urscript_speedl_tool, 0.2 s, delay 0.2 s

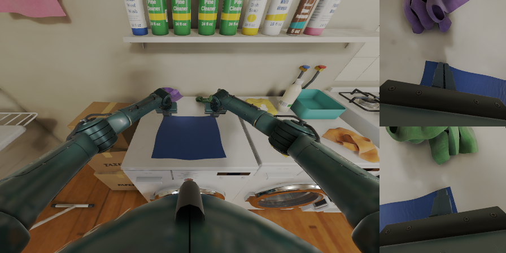R 135 489 589, -1 88 48, 100 1 -1, 0. L -122 489 594, 1 88 47, 100 0 -1, 1. Base. Head 0 45. Camera 1356, 0 71 71, 100 0 0

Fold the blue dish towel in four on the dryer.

speedl(in_tool([0.009, 0.000, -0.041, 0.03, -0.05, 0.02]), a=5) # right
rq_move(255) # right
speedl(in_tool([0.006, -0.002, -0.043, 0.00, 0.00, 0.00]), a=5) # left
rq_move(243) # left
set_base([0.000, 0.000, 0.00])
set_head([0.00, 0.00])
